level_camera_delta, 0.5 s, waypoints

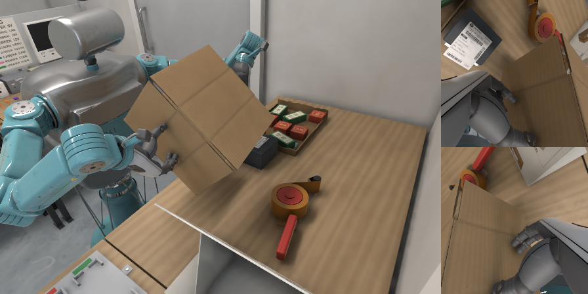R -149 361 547, 34 3 94, 11 99 -8, 66, tips 15 6 124, 21 88 126, 4 85 125. L -1 362 804, -63 5 -78, -18 -98 8, 40, tips 15 -10 124, 15 -86 126, 6 -44 74. Base. Camera 645, -4 57 82, 100 6 0

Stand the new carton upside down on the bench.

R502504510499499502481t505512500i500488500m500499500 L489503487500502501503t503503501i502500500m500500500 B500500500
